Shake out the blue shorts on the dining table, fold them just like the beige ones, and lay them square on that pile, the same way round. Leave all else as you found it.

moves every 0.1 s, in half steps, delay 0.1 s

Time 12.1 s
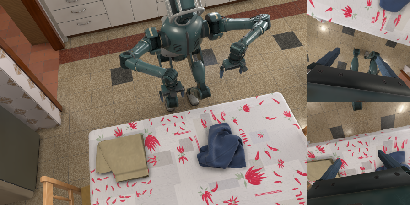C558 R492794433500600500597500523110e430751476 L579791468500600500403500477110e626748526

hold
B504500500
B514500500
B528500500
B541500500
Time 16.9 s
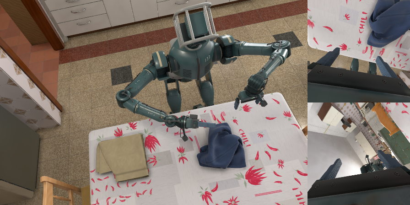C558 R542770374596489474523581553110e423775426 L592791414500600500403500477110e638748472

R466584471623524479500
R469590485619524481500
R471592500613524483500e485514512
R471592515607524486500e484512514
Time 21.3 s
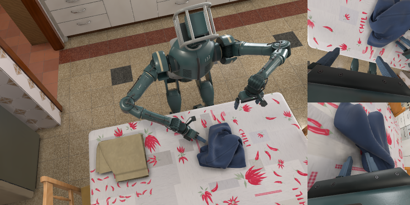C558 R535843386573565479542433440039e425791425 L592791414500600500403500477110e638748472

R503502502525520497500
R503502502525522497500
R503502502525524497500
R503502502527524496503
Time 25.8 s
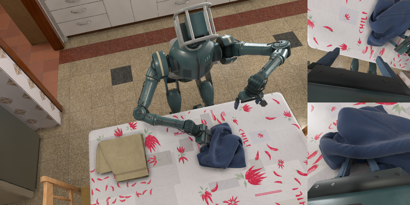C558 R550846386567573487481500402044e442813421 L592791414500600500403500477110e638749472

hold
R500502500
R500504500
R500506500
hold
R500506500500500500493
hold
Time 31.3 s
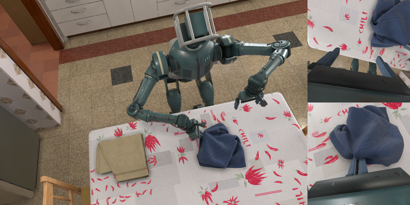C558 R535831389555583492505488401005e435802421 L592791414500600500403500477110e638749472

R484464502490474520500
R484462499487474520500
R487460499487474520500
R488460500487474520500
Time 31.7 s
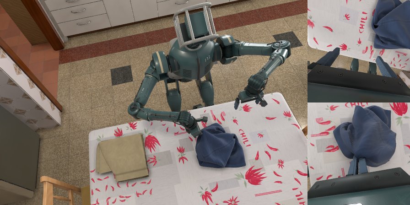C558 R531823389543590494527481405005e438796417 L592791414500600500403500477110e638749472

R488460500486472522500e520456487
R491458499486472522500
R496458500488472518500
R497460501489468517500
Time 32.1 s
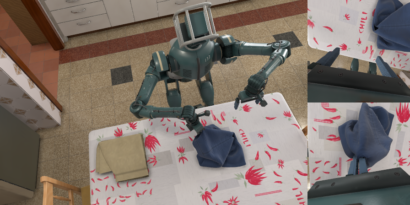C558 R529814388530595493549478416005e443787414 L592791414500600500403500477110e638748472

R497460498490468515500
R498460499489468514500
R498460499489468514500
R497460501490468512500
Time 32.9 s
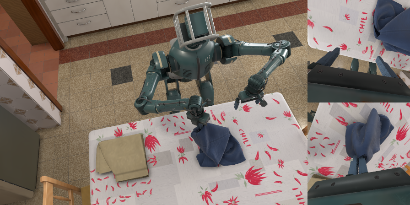C558 R528797388513598488586482451004e452773412 L592791414500600500403500477110e638748472

R498464499491472511500e506454509
R498466499491474511500e510464506
R498468499492476512500e508460510
R498468499492476512500e507458512
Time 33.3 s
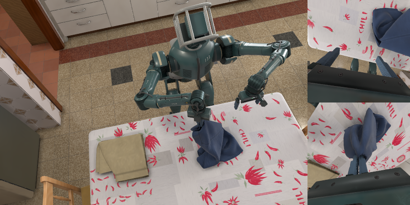C558 R527789388508598483595488471004e454763414 L591791414500600500403500477110e638748472

R498468499492476509500e506470509
R498470499492476509500e505470510
R499472497494478510500e506464513
R500472500494478510500e507470512
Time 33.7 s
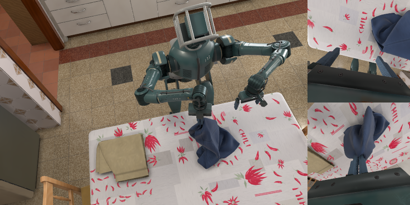C558 R527783387503597478599494489004e455755416 L591791414500600501403500477110e638749472

R500472500492478509500e506478509
R498474499493482507500e505478510
R498482499497490505500e502482508
hold
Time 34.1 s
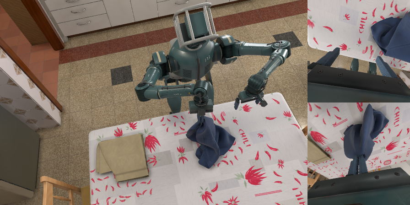C558 R527777387501596474600500504004e456749419 L592791414500600501403500477110e638749472

hold
hold
hold
R500500500500498500500
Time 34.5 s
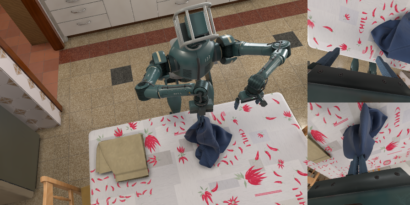C558 R527777387501596474600501504004e457748419 L592791414500600500403500477110e638748472

hold
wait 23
R500496500 L500498500
R500488500e502490501 L500490500e500492500
R500478500e502478501 L500480500e500480500
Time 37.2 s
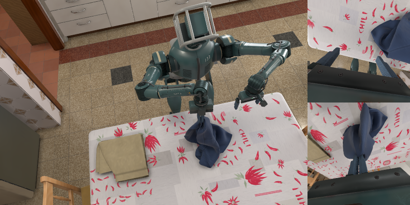C558 R527777387501596474600501505004e457748419 L592790414500600500403500477110e638748472

R499470502e500468500 L500470500e500468500
R499462502e500460500 L500462500e500462500
R500452500e502456501 L499454502e500458500
R500448500e503454502 L499450502e497456501
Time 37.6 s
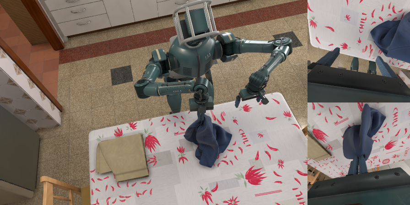C558 R527770387501596473600501505004e457742419 L592784414500600500403500477110e638742472

R502454501e502458501 L500454500e498458499
R500456500e503458499 L500456500e500460500
R500456500e502458501 L501458498e500458500
R499460502e500460500 L500462500e500460500
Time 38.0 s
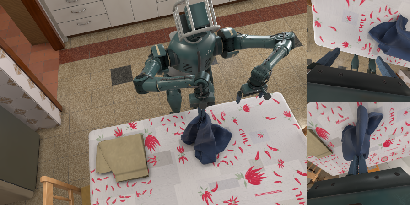C558 R527760387501596474600501505004e457732419 L591773414500600501403500477110e638733472

R499460502e500460500 L500460500e500460500
R500460500e500460500 L502462501e502460501
R500458500e500460500 L502460501e502460501
R502460501e500460500 L500462500e500462500
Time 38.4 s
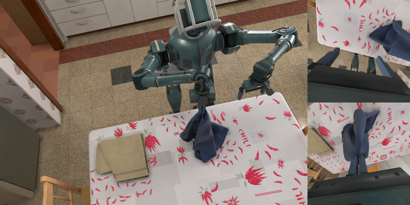C558 R527751387501596474600501505004e457723419 L591764414500600501403500477110e638723472

R500458500e502460501 L500460500e500460500
R500460500e500462500 L500462500e500462500
R499460502e500460500 L500460500e500462500
R501460503e500460500 L500460500e500460500
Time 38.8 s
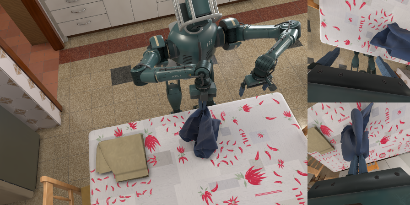C558 R527742387501596474600501505004e457714419 L592756414500600500403500477110e638715472

R500460500e500460500 L500462500e500460500
R500460500e500460500 L499460502e500460500
R500460500e500460500 L499460502e500460500
R500458500e500460500 L500460500e500460500
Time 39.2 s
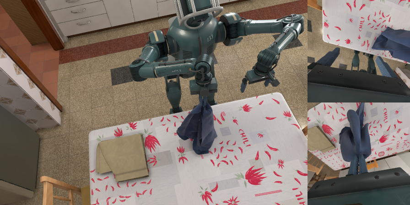C558 R527733387501596474600501505004e457706419 L592747414500600500403500477110e638706472

R500460500e500460500 L500462500e500462500
R500462500e500462500 L500464500e500462500
R499468502e498464499 L500470500e503464499
R499478502e497472498 L500480500e503472499
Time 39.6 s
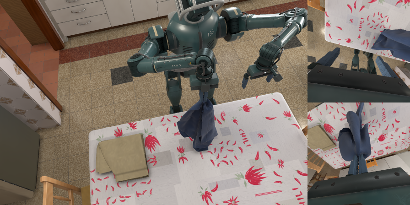C558 R527725387501596474600501505004e457697419 L591738414500600500403500477110e638697472

R500490500 L500492500
L500498500
hold
hold
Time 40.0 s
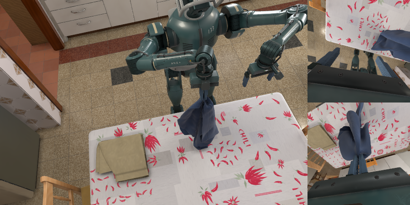C558 R527722387501596474600501505004e457694419 L592736414500600501403500477110e638694472

hold
hold
hold
hold
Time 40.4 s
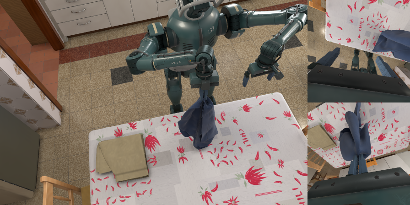C558 R527722387501596474600501505004e457694419 L591736414500600500403500477110e638694472

hold
hold
hold
hold
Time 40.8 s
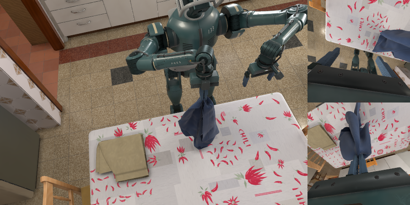C558 R527722387501596473600501505004e457693419 L591736414500600500403500477110e638694472

hold
hold
hold
hold
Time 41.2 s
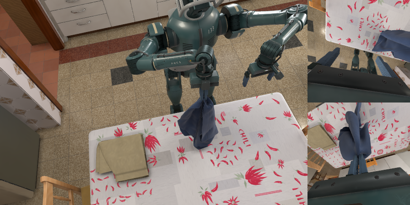C558 R527722387501596474600501505004e457693419 L591736414500600500403500477110e638694472

hold
hold
hold
hold
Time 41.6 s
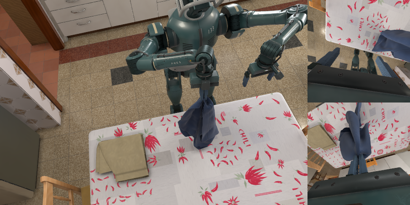C558 R527722387501596474600501505004e457693419 L591736414500600500403500477110e638694472

hold
hold
hold
hold
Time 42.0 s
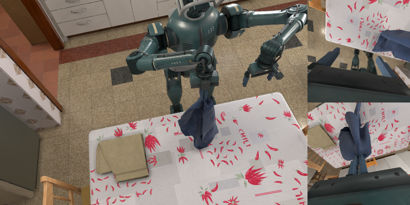C558 R527722387501596474600501505004e457693419 L591736414500600500403500477110e638694472

hold
hold
hold
hold
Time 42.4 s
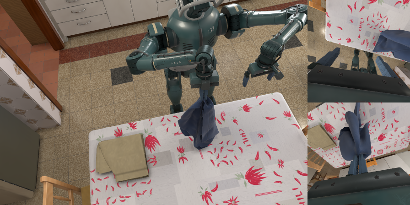C558 R527722387501596474600501505004e457693419 L591736414500600500403500477110e638694472

hold
hold
hold
hold
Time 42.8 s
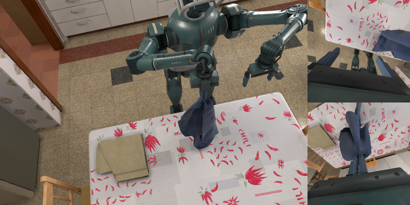C558 R527722387501596474600501505004e457693419 L591736414500600500403500477110e638694472

hold
hold
hold
hold
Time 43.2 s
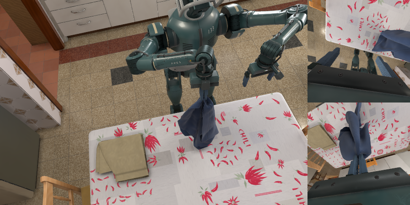C558 R527722387501596474600501505004e457693419 L591736414500600500403500477110e638694472

hold
hold
hold
hold
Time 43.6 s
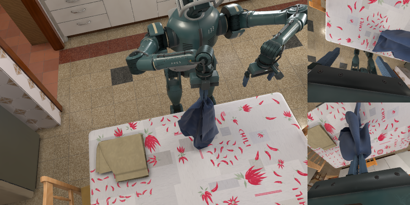C558 R527722387501596474600501505004e457693419 L591736414500600500403500477110e638694472

R502492501501490503500 L505506503494504501500
R503486499498480506500 L511512505490506505500
R504484500498476506500e506484506 L513512506488508507500
R504484500500476507500e504476512 L511512505487508506497
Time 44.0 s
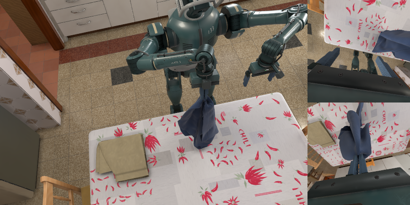C558 R527720387501596473599503515004e457693419 L593737414498600496402497480110e641695474

R503484499500476507500e506480509 L509514504488508504500
R503484499498476506500 L511514505488508504497
R504484498498476506500 L511514505487508506500
R504484498500474507500 L511514505487508506500
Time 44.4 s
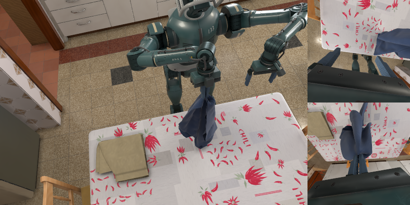C558 R528717386501596473594508532004e458689421 L596740415494599486401492487106e646699480

R503484499500474507500 L510514506487508506500
R503486499500474507500 L508516505487508506500
R503486499499474509500e506486509 L507516504487508506497
R504486498499472509500e506478513 L507514504487508506500
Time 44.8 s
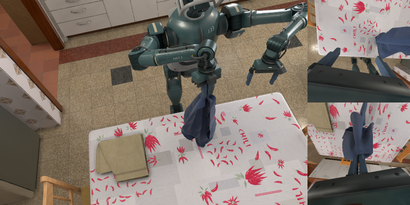C558 R529714386501596473585513551004e460689421 L598744416488596476401486494103e651704486

R504486500500472507500e505484510 L506514506485510505500
R504488500500472507500 L506516506484510506500
R504490498499472509500 L504518505484508506500
R504492498499470509500 L501518506484508506497
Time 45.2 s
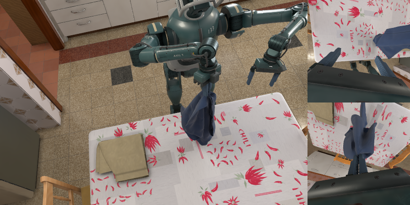C558 R530712386501596473572518567004e461686423 L599747417482593467402482503103e655709493

R503494499499470509500 L501518506486510507500
R503494499499470509500 L500516504486510507500
R504496498499468509500 L497518505484510506500
R504498498499468509500 L496520507484510506500
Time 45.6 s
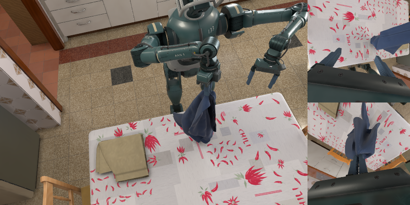C558 R530711385501596473553522582004e463686422 L599752418475587458403478512100e658715501

R506498499499468509500 L494520506484510506500
R506498499501468510500 L494520506484510506496
R504498498501466510500e505496503 L493520507483510508500
R506498499499466509500e500490507 L493522507483510508496
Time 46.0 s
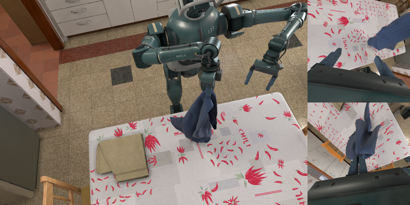C558 R532711385501597474529525592004e465687422 L598756419467580449406475523096e659720508

R504498500499466509500 L492524509482510505500
R504498500499466509500 L490522508481510507500
R504500498499466509500 L491522506483510508500
R504498498498466511500 L493522507484510506497
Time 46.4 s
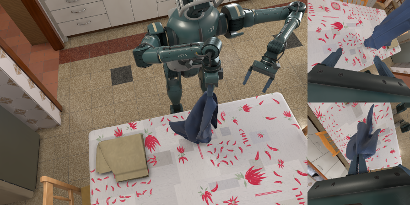C558 R533710385501596474503526596004e465686422 L597762421459570442409474533096e660725516

R504498498498466511500 L492522509484512506500
R506498499501466510500e508496503 L490522508483510508500
R506498499501466510500 L491522506483510508500
R504498500498466511500 L491520506483510508500
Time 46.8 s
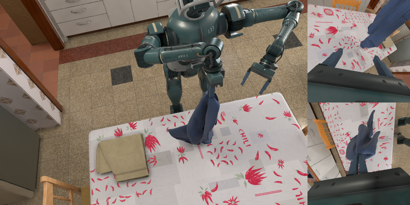C558 R534711384501597474476525594004e467687422 L595767422450560437414475544093e659728522

R503498499499468509500 L492520505484510506500
R504498498499468509500 L492520505484510506496
R504498498499468509500 L493518503484510506500
R506500499499468509500e502494504 L493518503484510506495
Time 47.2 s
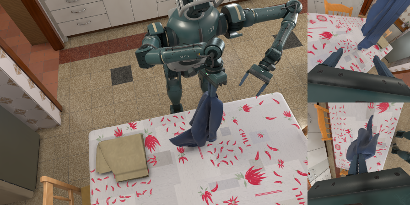C558 R535710384501597474451523584004e468687421 L593772424442549435419476554089e659730525

R506500499499468509500 L493518503484510506500
R503498499499468509500 L493518503483508504500
R503498499499472509500 L496514502486508503500
R503498499498478506500 L496512502488508504500
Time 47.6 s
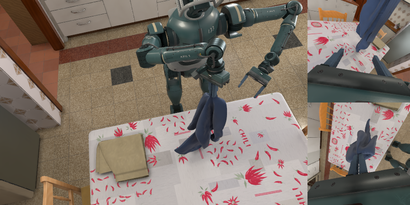C558 R535711383501597474431520570004e469687421 L591776424435539434425480562087e659730525

R503498499500482504500 L496510502491506503500
L497506501494502501497
R500498500499496502500 L498500499497502501497
hold
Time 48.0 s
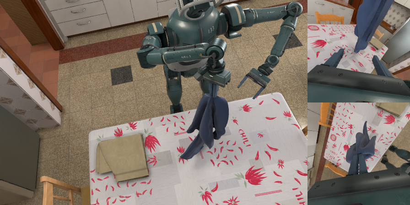C558 R536711383501597474424518562004e469687421 L590777424432533434427482566084e659731523

L500500500500500500500e501506503
Re499496502 Le500506504
hold
hold
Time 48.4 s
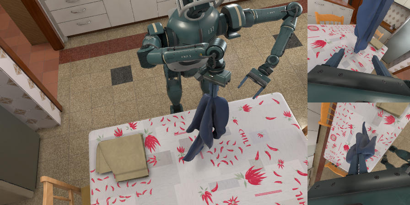C558 R536710383501596474423518562004e470687421 L590777424432533435427482566084e659732524

hold
Le500502500
L497500501e500502500
Le500500500
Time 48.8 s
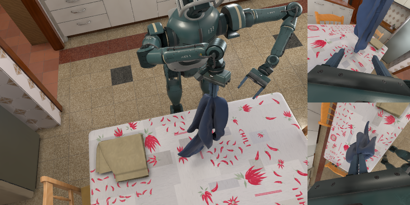C558 R536711383501596474424518562004e469687422 L590777424432533435427482566084e659732524

Le500500500
Le500500500
L500500500498502499500e500500500
Le500500500
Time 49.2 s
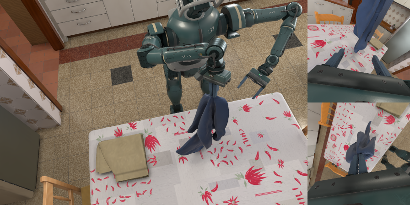C558 R536710383501596474423518562004e470687422 L590777424432533435427482566084e659732524

L499500502e500500500
Le500500500
L498498499e498500499
Le498502499
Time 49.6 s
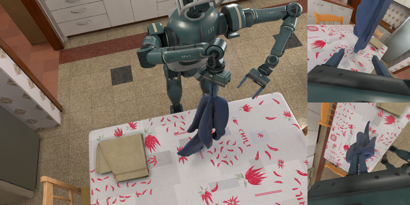C558 R536710383501596474423518562004e470687422 L590777424432533435428483567084e659732523

Le500502500
L499500502e500502500
L499498502e500500500
Le499500497
